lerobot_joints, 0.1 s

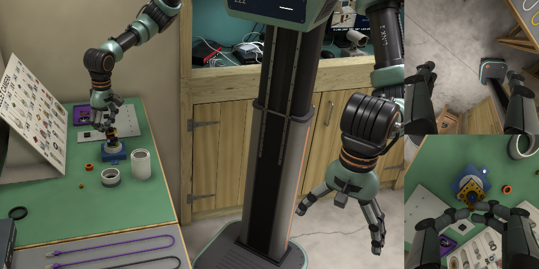R joints -17 41 102 39 -80 0, 345 -424 936, 3 1 -100, 99 14 3, 3, tips 0 -12 129, 12 11 130, -12 6 129. L joints 18 27 96 29 -114 93, 489 382 1089, 0 0 -100, 0 -100 0, 126, tips 0 75 145, 12 -74 147, -12 -74 147. Torso joints 931. Base. Camera 1090 475 1627, -70 -48 -53, -58 82 3
{"right_j1.pos": -17.2, "right_j2.pos": 40.8, "right_j3.pos": 101.7, "right_j4.pos": 39.1, "right_j5.pos": -79.7, "right_j6.pos": -0.1, "right_grip.pos": 2, "right_thumb_x.pos": 0.0, "right_thumb_y.pos": -11.5, "right_thumb_z.pos": 128.6, "right_index_x.pos": 11.5, "right_index_y.pos": 11.3, "right_index_z.pos": 130.3, "right_middle_x.pos": -11.5, "right_middle_y.pos": 5.9, "right_middle_z.pos": 129.4, "left_j1.pos": 18.4, "left_j2.pos": 27.3, "left_j3.pos": 96.4, "left_j4.pos": 28.5, "left_j5.pos": -114.1, "left_j6.pos": 93.2, "left_grip.pos": 100, "left_thumb_x.pos": 0.0, "left_thumb_y.pos": 75.1, "left_thumb_z.pos": 145.4, "left_index_x.pos": 11.5, "left_index_y.pos": -74.1, "left_index_z.pos": 146.5, "left_middle_x.pos": -11.5, "left_middle_y.pos": -74.1, "left_middle_z.pos": 146.5, "t1.pos": 930.5, "forward.pos": 0.0, "left.pos": 0.0, "turn_left.pos": 0.0}

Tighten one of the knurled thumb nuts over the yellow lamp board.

{"right_j1.pos": -17.2, "right_j2.pos": 40.8, "right_j3.pos": 101.7, "right_j4.pos": 39.0, "right_j5.pos": -79.8, "right_j6.pos": 2.9, "right_grip.pos": 0, "right_thumb_x.pos": 0.0, "right_thumb_y.pos": -6.8, "right_thumb_z.pos": 126.6, "right_index_x.pos": 11.5, "right_index_y.pos": 7.3, "right_index_z.pos": 128.3, "right_middle_x.pos": -11.5, "right_middle_y.pos": 4.2, "right_middle_z.pos": 128.4, "left_j1.pos": 18.4, "left_j2.pos": 27.3, "left_j3.pos": 96.4, "left_j4.pos": 28.5, "left_j5.pos": -114.1, "left_j6.pos": 93.2, "left_grip.pos": 100, "left_thumb_x.pos": 0.0, "left_thumb_y.pos": 75.2, "left_thumb_z.pos": 145.4, "left_index_x.pos": 11.5, "left_index_y.pos": -74.1, "left_index_z.pos": 146.5, "left_middle_x.pos": -11.5, "left_middle_y.pos": -74.1, "left_middle_z.pos": 146.5, "t1.pos": 930.6, "forward.pos": -0.1, "left.pos": 0.1, "turn_left.pos": 0.0}
